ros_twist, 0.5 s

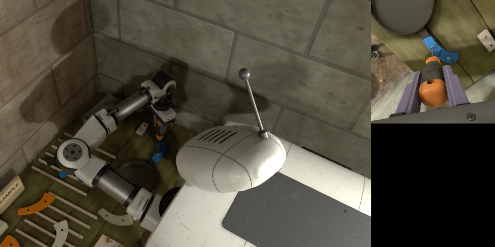R 510 -329 192, 1 1 -100, 90 -43 1, 30. Base. Camera 83 434 1237, 26 -60 -76, -87 -49 9

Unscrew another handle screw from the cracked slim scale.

twist: {linear: {x: -0.003, y: 0.000, z: -0.001}, angular: {x: 0.01, y: 0.02, z: -1.95}}
gripper: {position: 0.021}
cmd_vel: {linear: {x: 0.000, y: 0.000}, angular: {z: 0.000}}
